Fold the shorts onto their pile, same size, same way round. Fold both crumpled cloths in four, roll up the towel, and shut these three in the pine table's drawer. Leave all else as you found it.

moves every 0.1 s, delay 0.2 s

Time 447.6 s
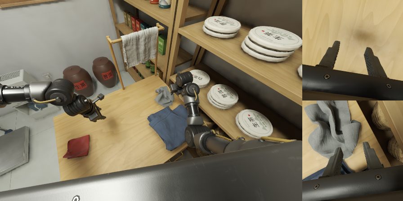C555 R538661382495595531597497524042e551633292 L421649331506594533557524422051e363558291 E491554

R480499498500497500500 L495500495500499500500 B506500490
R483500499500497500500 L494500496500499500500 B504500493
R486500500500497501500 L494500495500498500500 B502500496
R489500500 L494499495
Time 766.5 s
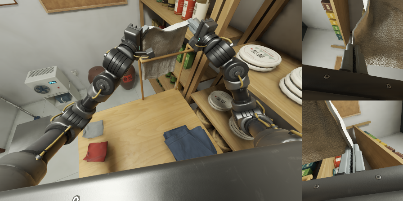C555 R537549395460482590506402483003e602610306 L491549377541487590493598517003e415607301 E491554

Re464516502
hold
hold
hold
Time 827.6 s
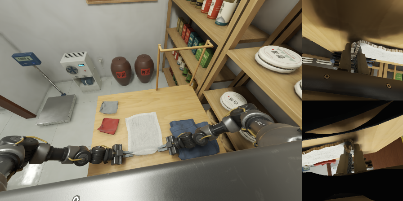C555 R508702292422561488515499401007e602610306 L464702284578561512485500599007e371610270 E491554

R499477503497502507497 L499477504499498492500
R499473503496503509500 L499472505498497490500
R499470504494503510500 L498470506497497489500e488489496
R499472505490504509500 L499472507493496488500e490490498
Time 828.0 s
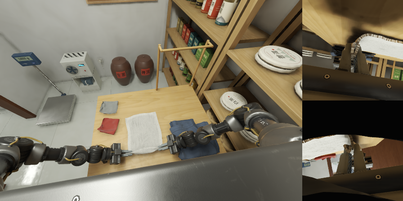C555 R508694293417554487513497401006e606608306 L464694285583554513483504598007e367607268 E491554

R499474506486505508500 L499475507489495488500
R499479506483506506500 L499479506485494489500
R499480507481507505500 L498480507484493489500
R499482507481507505500 L499481507483493490500
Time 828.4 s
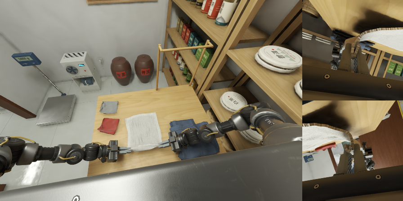C555 R508684295411543484509482402006e610605305 L463685288590543512478518596007e364604267 E491554

R499483507480507505500 L499483507483493489500
R499485507480507505500e503499498 L499484507483493489500
R499485508480507505500 L499485508483493489500
R499485508481506505500 L499485508482494490500
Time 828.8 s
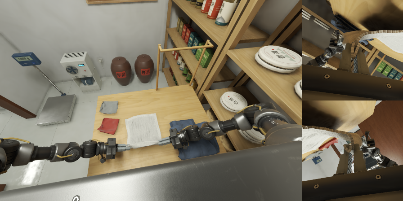C555 R507679297408534483503462408006e612604304 L463679290593534512475539589007e362603266 E491554

R499486508481506505500 L499486508483494490500
R499487508480506505500 L498487508482494490500
R499489507481506504500 L498489507483494491500
R499492505487504502500 L499492505489496494500
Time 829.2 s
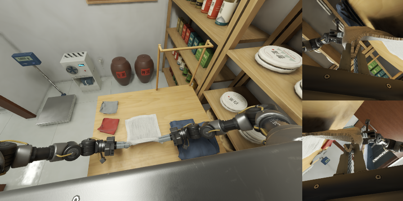C555 R507673300404524484499440420006e613604303 L463673293596524513474561575007e362604263 E491554

R500496502 L500496502495498497500
L500499500
hold
hold
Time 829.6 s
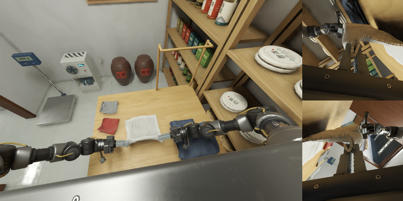C555 R506670302403519485497429430006e614605301 L462671295597519515476572566007e361605261 E491554

hold
R500499501497501500500 L499499501497500499500
R500498503494501500500 L499497503495499498500
R500496505491501500500 L499495505491499498500
R500494507488501500500 L498494506488498497500
R499491509484502499500 L498492509484498496500
